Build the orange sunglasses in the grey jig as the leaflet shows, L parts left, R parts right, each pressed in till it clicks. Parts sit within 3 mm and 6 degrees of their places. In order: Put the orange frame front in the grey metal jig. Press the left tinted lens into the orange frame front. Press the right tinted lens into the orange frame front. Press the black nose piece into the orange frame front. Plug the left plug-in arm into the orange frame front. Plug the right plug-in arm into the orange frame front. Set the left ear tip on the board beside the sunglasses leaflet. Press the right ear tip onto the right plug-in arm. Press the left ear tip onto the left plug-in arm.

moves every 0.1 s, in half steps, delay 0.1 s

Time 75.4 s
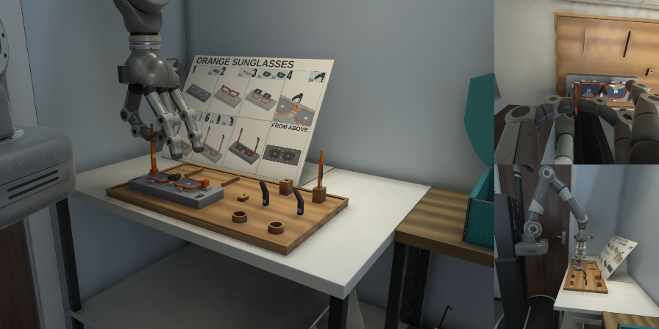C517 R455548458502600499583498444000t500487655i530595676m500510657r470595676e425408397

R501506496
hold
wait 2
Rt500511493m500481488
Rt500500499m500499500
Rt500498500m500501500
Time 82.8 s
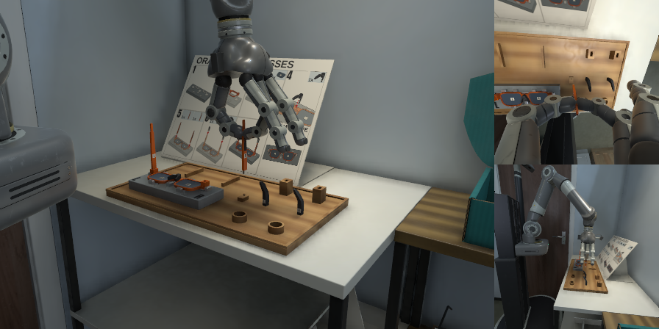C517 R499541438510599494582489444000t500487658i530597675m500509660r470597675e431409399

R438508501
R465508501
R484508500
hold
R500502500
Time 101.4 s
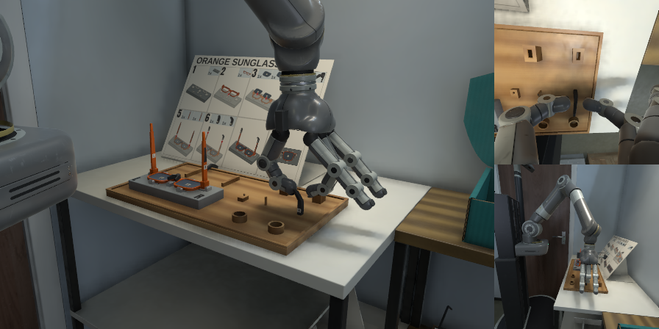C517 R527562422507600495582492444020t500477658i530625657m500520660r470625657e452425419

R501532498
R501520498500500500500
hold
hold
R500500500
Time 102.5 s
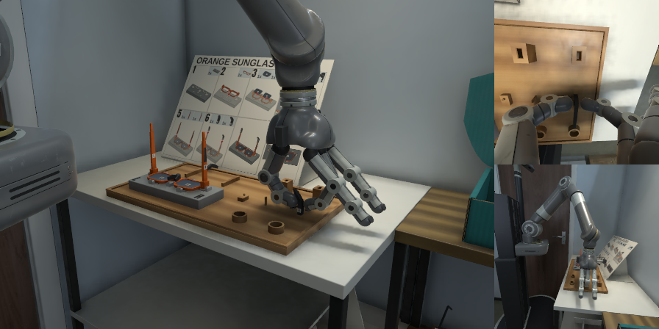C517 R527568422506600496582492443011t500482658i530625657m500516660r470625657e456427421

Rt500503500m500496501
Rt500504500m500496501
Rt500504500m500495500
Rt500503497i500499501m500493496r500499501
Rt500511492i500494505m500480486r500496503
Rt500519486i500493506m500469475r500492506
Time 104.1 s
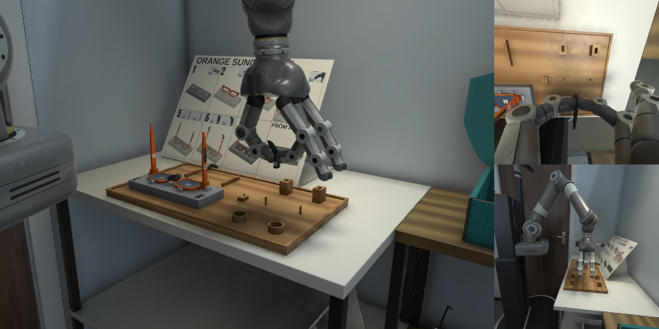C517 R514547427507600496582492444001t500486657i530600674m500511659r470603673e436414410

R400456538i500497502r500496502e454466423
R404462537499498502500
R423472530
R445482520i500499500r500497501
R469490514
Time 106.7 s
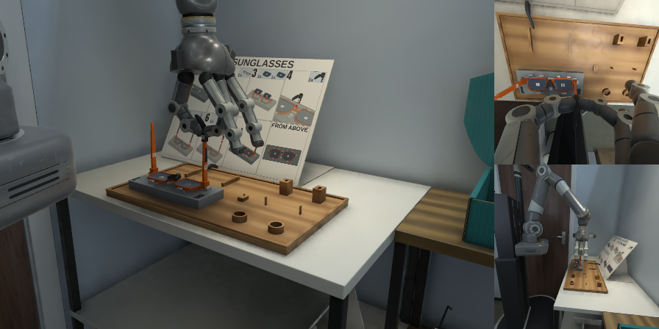C517 R484541439504600497583496444001t500487657i530595676m500511659r470595676e425407394

R498512500
R498504499
hold
hold
R500506500
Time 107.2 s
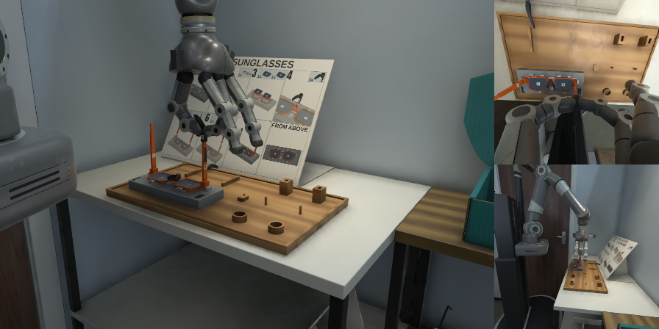C517 R484540439503600497583496445001t500487657i530595676m500511659r470595676e425406393

hold
Rt500516490m500473482
Rt500506497m500489495
Rt500499500m500500501
Rt500498500m500502500
Rt500496500m500503500
Rt500496500m500503500
Rt500487501i500514492m500512500r500515492
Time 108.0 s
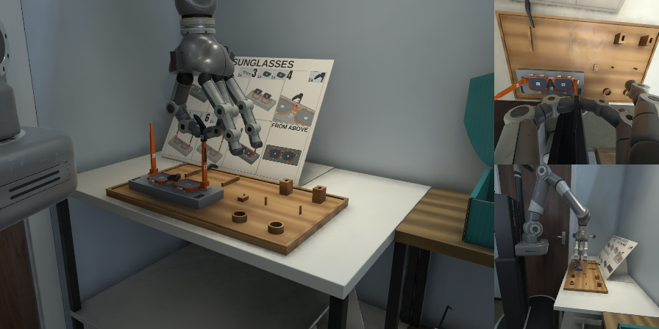C517 R484541439503600497583496444006t500484657i530595676m500514659r470595676e425407393

Rt500481502i500520489m500519500r500517491
Rt500484502i500520488m500516500r500516490
Ri500516489r500516489
R500496500i500511492m500503501r500513490
R500476500i500507494r500509493
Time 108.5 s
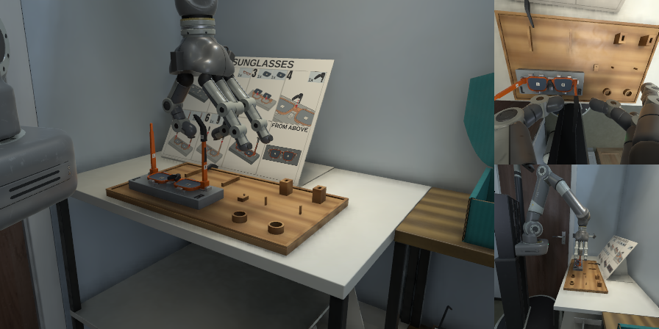C517 R484541439503600497583495444043t500466659i530617663m500532660r470615665e425407393

R500450500t500500499r500503497
R500416500i500502498r500504496
R498388500r500503497
R500372500i500503497r500504496
R500370498i500505496
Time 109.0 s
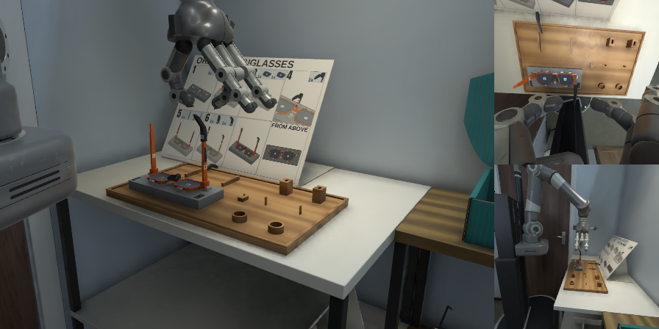C517 R484524439504600498583495444045t500465658i530621660m500533660r470622660e427404375

R498370499
R494372493i500503497e514506443
R484388477e508508440
R472424462e489508447
R472506462e478504470
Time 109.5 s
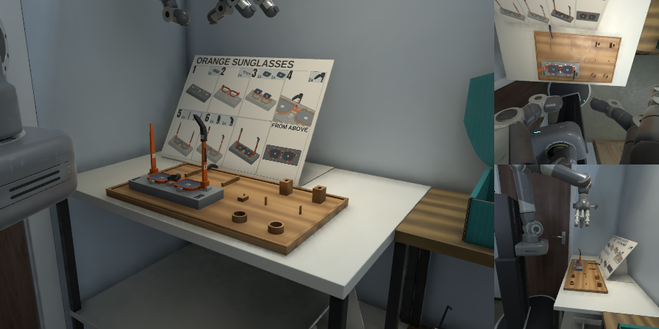C517 R482489436504600498583495444045t500465658i530625657m500533660r470622660e431405353

R479588474e480498503
R490626486e485492529
R496624491e492492541
R497600495e500494541
R498572499
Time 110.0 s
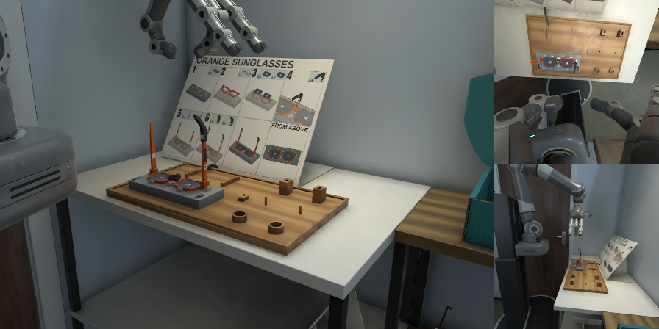C517 R478505430503600497583495444045t500465658i530625657m500533660r470622660e427404354

R500544500
R500524498
R500510498
hold
hold
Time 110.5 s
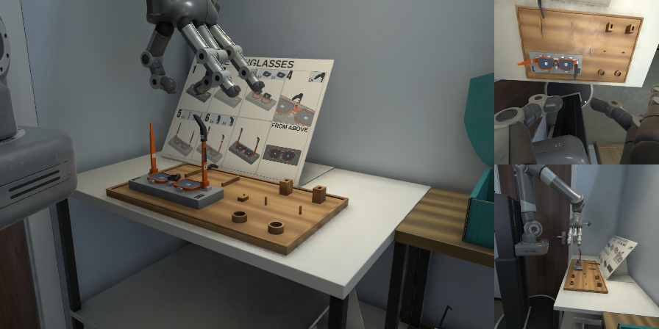C517 R477520429503600497583495444045t500465658i530625657m500533660r470622660e427404360

R498482509
R496464524
R491464560
R485474595
R482488616
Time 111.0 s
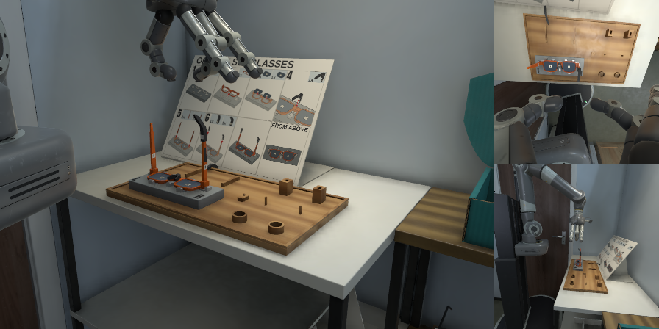C517 R476514435504600497583495444045t500465658i530625657m500533660r470622660e427403362

R481498612
R485506588
R491510560
R496510532
R499508513
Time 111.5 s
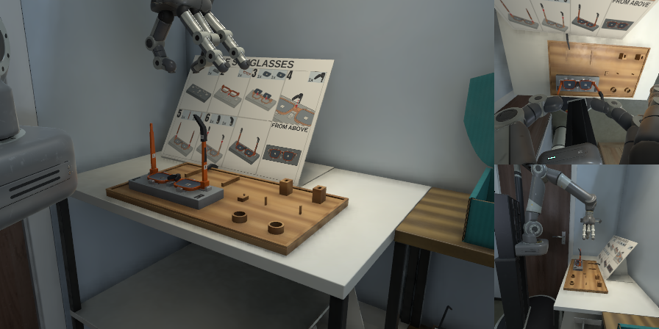C517 R472514461504600496583495444045t500465658i530625657m500533660r470622660e424405386

R501504504
hold
hold
hold
R503506503502482500500t500510500m500491500r500503497
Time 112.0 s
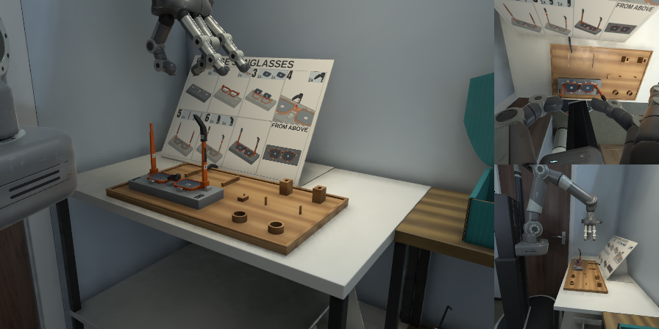C517 R472515463504600497583495444045t500465658i530625657m500533660r470622660e424405388

R504514509506460499500t500514500m500488500
R506520517508436498500m500488500
R509522520511418495500t500504498i500497502m500492496r500502498
R510526522512412491500t500498500i500501500m500497500r500504496
R512526522512410489500t500499500i500501499r500504496
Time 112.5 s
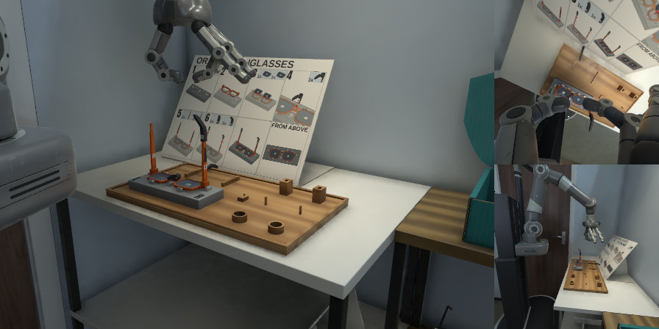C517 R474520468505600506600495495019t500477657i530623658m500519659r470620661e425405388

R510528522511410487500t500502501
R512528524510412483500t500504498i500499501m500493497r500504497
R510530522510414481500t500511494i500495504m500481490r500501499
R510530522509414479500t500502500i500501500m500501500r500505496
R512532522507418478500t500499502r500503497
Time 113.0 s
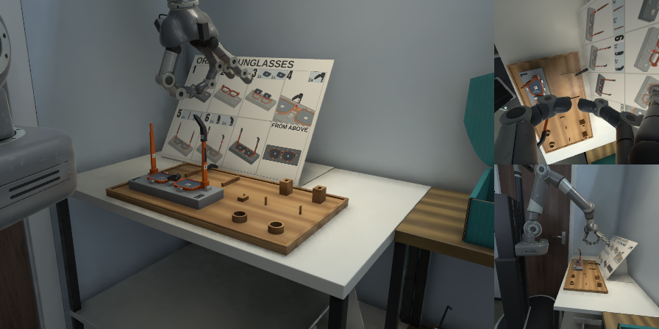C517 R476527474508598519574481565009t500480656i530623658m500512656r470622660e427406390

R511530520506424476500
R509532518508426475500
R509534518508428473500
R509534518505430472500
R509536518505434472500
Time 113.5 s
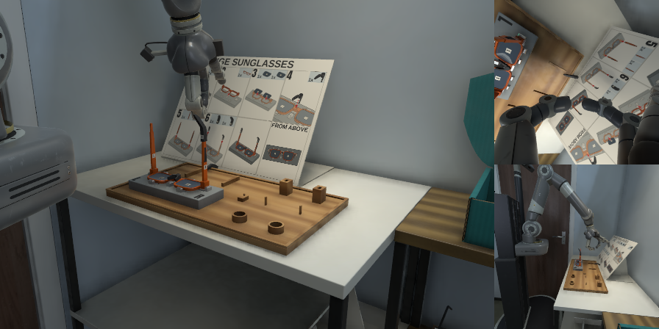C517 R479536480512593534497467594016t500479658i530625657m500519660r470625657e430407394

R509536518505436472500
R508536515503442472500
R505534513502450475500
R505532513502456477500e539512509
R505534511502458477500e549516506
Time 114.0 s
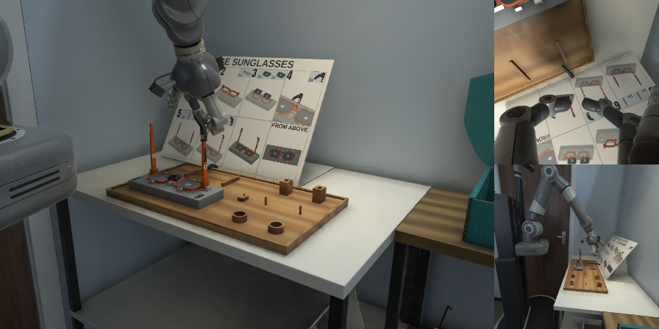C517 R481546485514589543440473576016t500479658i530625657m500519660r470625657e439410398

R505542511502458477500e569522503
R507552513504456474500e582530508
R505558513504458474500e583538512
R502556510502470483500e572538517
R501552504502484491500e554534519
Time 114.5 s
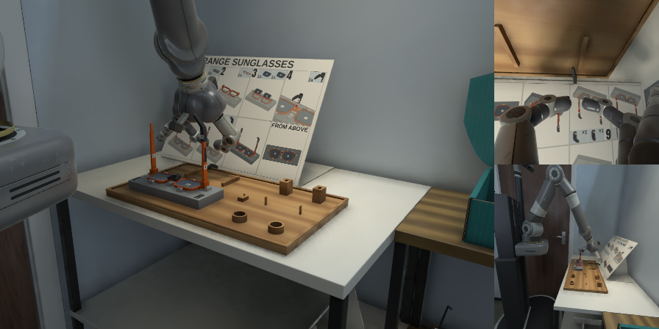C517 R483560489515585550411489545016t500479658i530625657m500519660r470625657e457417401

R500538502e535526516
R500522500e521516509
R500508500500500498500e509506502
Re502502501
hold
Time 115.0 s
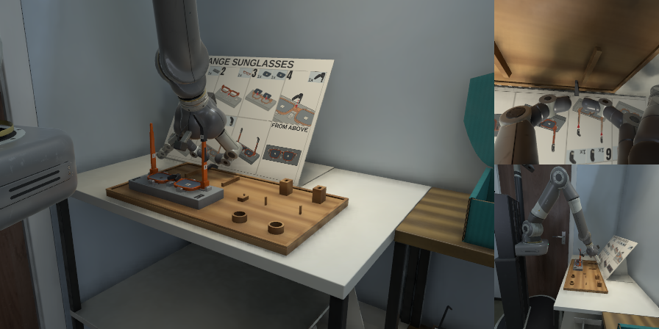C517 R483567489515585551409492541016t500479658i530625657m500519660r470625657e466423405

hold
R501512506496500499500
R502522514491502498500
R502520516493502498500
R502512510
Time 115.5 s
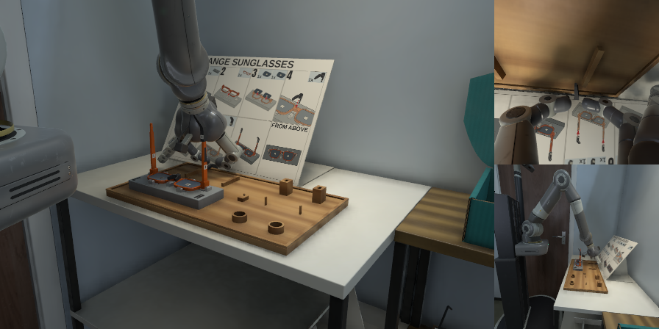C517 R483570491516586548409494542016t500479658i530625657m500519660r470625657e464424409

R502506501
hold
hold
hold
Rt500505500m500497500
Rt500506500m500496500
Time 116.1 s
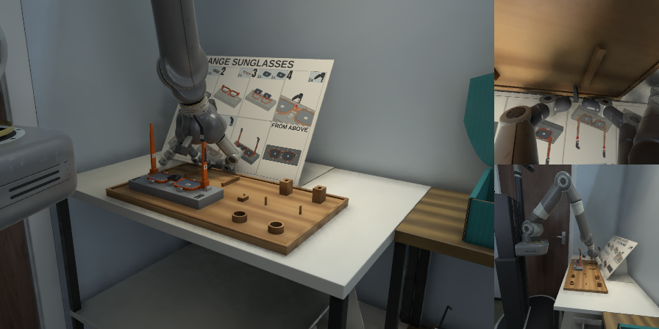C517 R484571492517586547409495542016t500479658i530625657m500519660r470625657e463425412

Rt500506500m500496500
Rt500504500m500496500
Rt500503500m500496500
Rt500503500m500496500
Rt500500499i500499501m500498499r500499501
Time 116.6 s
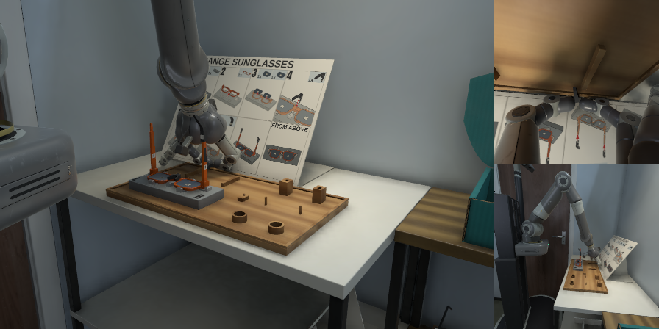C517 R484571492517586547409495542005t500485658i530625657m500514660r470625657e463425412

Rt500503497i500495504m500494496r500494505
Rt500506495i500493506m500489493r500493506
Ri500493506m500489494r500492506
Rt500507496i500492506m500489495r500492506
Ri500492506r500492506
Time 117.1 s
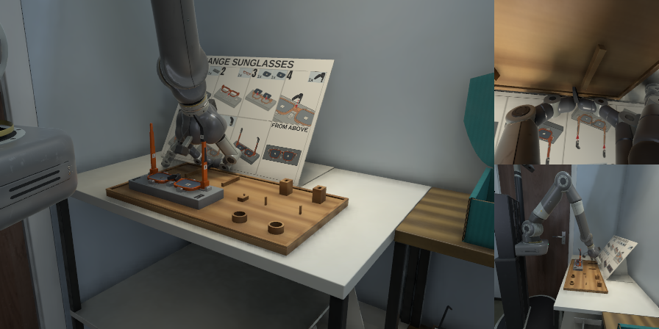C517 R484571492517586547409495542002t500486657i530619662m500512658r470618662e463425412

Ri500492506r500492505
Ri500492505r500492505
Ri500492505r500492505
Ri500492505r500492505
Ri500492505r500492504
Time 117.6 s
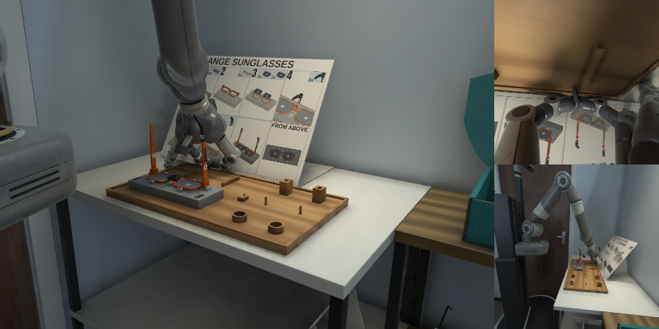C517 R483571492516586548409494542002t500486657i530613667m500511659r470607670e463425412

R502500500i500492505r500493503
R502482500
R501462498498500499500t500508496i500492505r500497502
R491442488491500504500i500492505r500498501
R479426481484502510500
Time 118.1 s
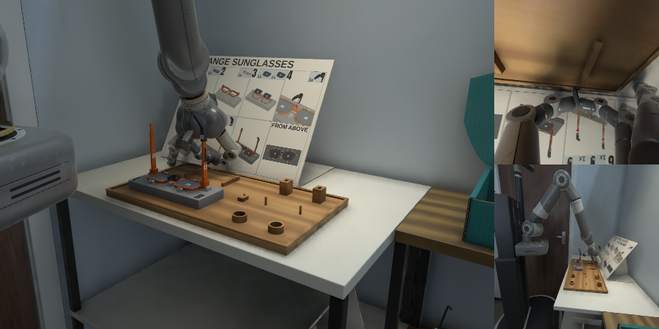C517 R484567492516587547409494542002t500486657i530605672m500511659r470596675e460422410

R470426471477506516500e402456479
R465438461472506519500
R468450456468508520500
R464456457466508521500
R463462458466508519500
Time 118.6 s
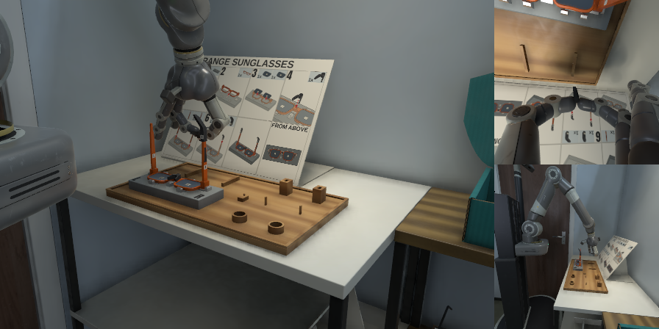C517 R476550482504596528412490547002t500487657i530599675m500512659r470595676e439412404

R464466457466508519500
R464468455464506521500
R462472456464506521500
R463474458464508520500
R463476458463508518500
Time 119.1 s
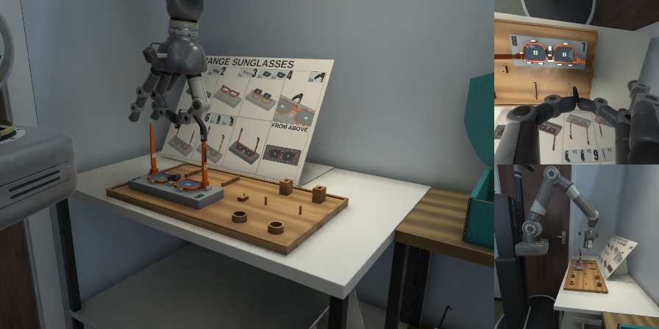C517 R465540469487599498417491556002t500487657i530599675m500512659r470595676e436411403

R465480461467506517500
R471484466471506516500
R480488476478504512500
R488494486487502507500
R494498493
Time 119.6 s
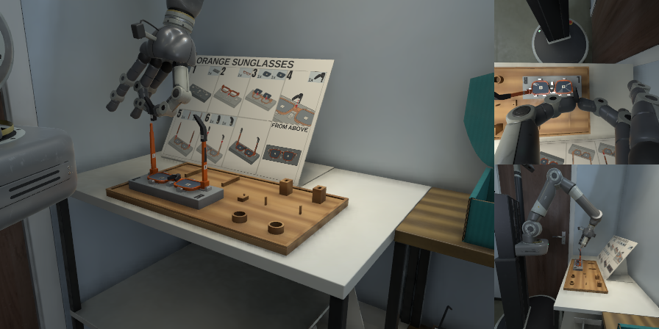C517 R456534459474593474422496562002t500487657i530599675m500512659r470595676e436413407

R498500499496500501500
R500500500
hold
hold
R502508500500502500500
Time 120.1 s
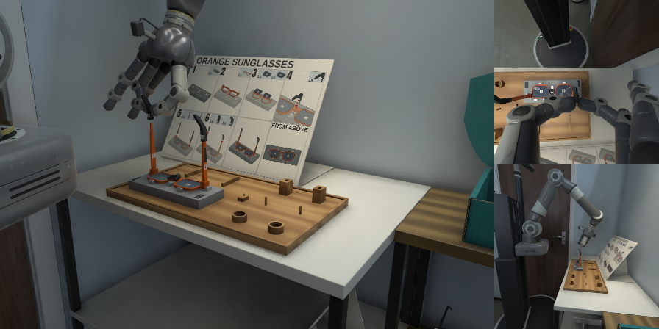C517 R456534459472592471422496562002t500487657i530599675m500512659r470595676e437413408

R502518500502504501500
R502520500
R500514500
hold
R500504500
